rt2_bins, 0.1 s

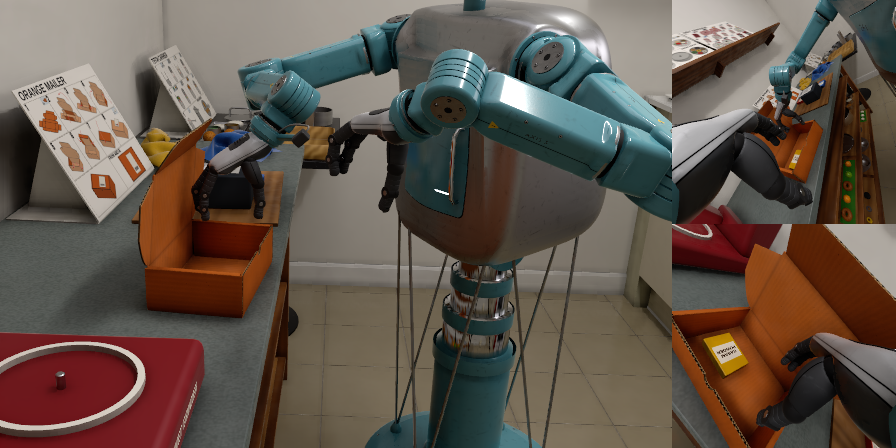R 516 -43 911, 1 0 -100, 97 -25 1, 74, tips 15 2 124, 21 91 126, 4 91 125. L 423 251 1035, 8 -30 -95, -25 92 -31, 80, tips 15 0 124, 21 -95 125, 4 -94 125. Base. Camera 883 1099 1317, -42 -84 -33, -90 43 4

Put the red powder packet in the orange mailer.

0 115 111 130 129 128 144 57 128 128 128 128 128 128 128 128 128 128 128 128 128 128 128 44 128 128 128 128 128 128 128 128 128 128 128 128
